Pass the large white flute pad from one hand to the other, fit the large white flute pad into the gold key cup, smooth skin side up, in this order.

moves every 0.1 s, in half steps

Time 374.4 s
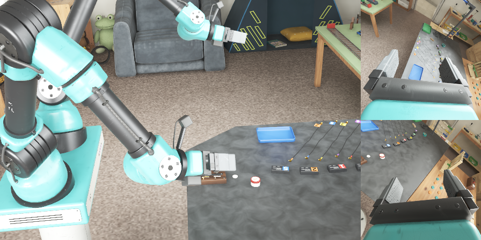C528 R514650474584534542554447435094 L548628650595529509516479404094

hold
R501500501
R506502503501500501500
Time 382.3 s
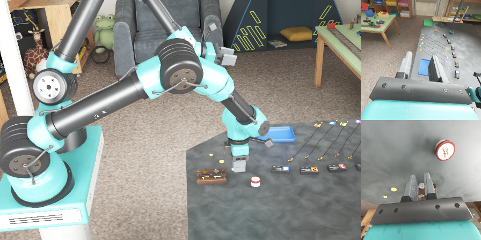C528 R534717566500600500504500400017 L539641635596525512508516402039

R493474499499504501500 L472544448535508501500
R492474500500506500500 L472544445535508501500
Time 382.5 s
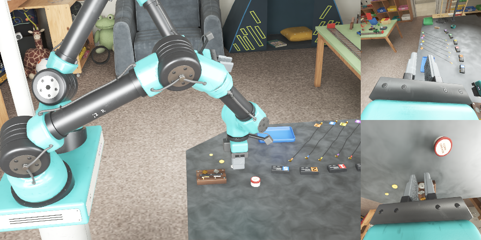C528 R533713566499600500502500400017 L535647628597523513505532405017

R490476499501508501500 L471544447537508499500
R489476500500508503500 L472546445537508499500
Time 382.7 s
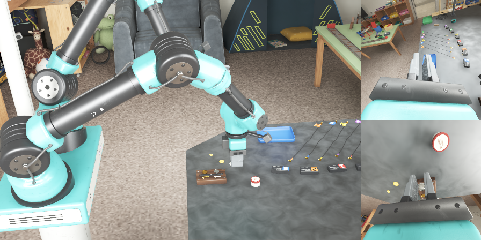C528 R532711566499600500499500400017 L532652622597521513502545411012

R487476499500508503500 L472546445537508499500
R486476500500508503500 L472544445538508501500
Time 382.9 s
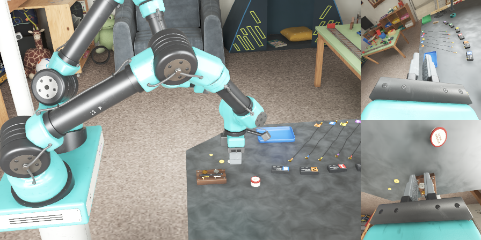C528 R531708566498600500496500400017 L529657616597519513500557418012

R484476499499510501500 L471544444538508501500
R483478500499512501500 L471544447535508501500
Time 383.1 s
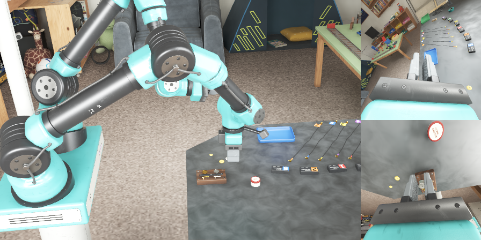C528 R529706566497600499492499400017 L526661610598517512497568427012

R483478500499512504500 L472544445535508501500
R482478499499510504500 L472546445537508499500
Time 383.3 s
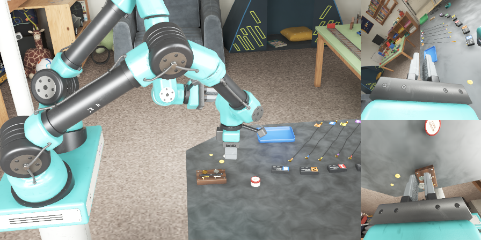C528 R527703566496600499488499401017 L523666604598516511495578437012

R482478499500510503500 L472546445537508499500
R483478500500512503500 L471544444537508499500
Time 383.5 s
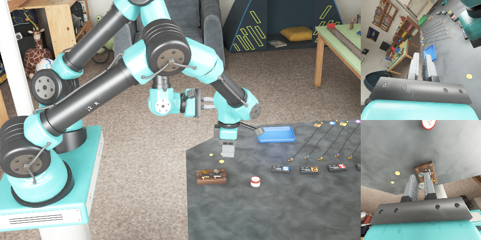C528 R525701566495600499484499401017 L519671598599514510494586449012

R484476499500512503500 L471544444537506499500
R484478499500510503500 L471546447535506501500
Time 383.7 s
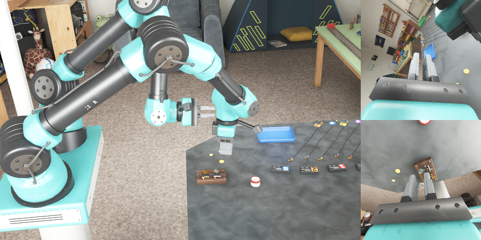C528 R523698566494600500479498402017 L516676592599512510493592461012

R482478499500512503500 L471546444535508501500
R482478499499512501500 L472544445537508499500
